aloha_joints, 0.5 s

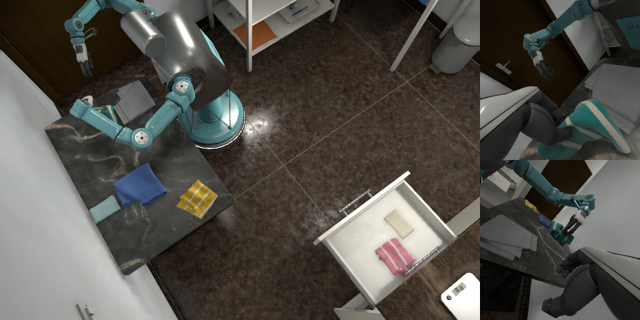R joints 106 66 -73 113 117 -55 -32, 540 -180 856, 7 25 -97, 28 92 26, 56, tips 15 12 125, 21 82 125, 4 82 125. L joints 112 36 -68 89 112 -82 -34, 572 100 892, -1 1 -100, 1 100 1, 4, tips 14 -32 125, 21 -50 125, 4 -51 125. Torso joints 76. Base. Camera 260 1195 2409, -13 -35 -93, -91 42 -3
[1.959, 0.627, -1.182, 1.562, 1.949, -1.439, -0.587, 0.04, 0.014, -0.032, 0.125, 0.021, -0.050, 0.125, 0.004, -0.051, 0.125, 1.843, 1.152, -1.267, 1.970, 2.044, -0.967, -0.554, 0.58, 0.015, 0.012, 0.125, 0.021, 0.082, 0.125, 0.004, 0.082, 0.125, 0.076, 0.000, 0.000, 0.000]

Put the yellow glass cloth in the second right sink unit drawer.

[1.959, 0.630, -1.181, 1.565, 1.949, -1.437, -0.586, 0.00, 0.016, -0.045, 0.121, 0.020, -0.043, 0.122, 0.004, -0.047, 0.123, 1.845, 1.150, -1.268, 1.974, 2.041, -0.966, -0.548, 0.58, 0.015, 0.011, 0.125, 0.021, 0.082, 0.125, 0.004, 0.082, 0.125, 0.077, -0.043, 0.097, 0.153]
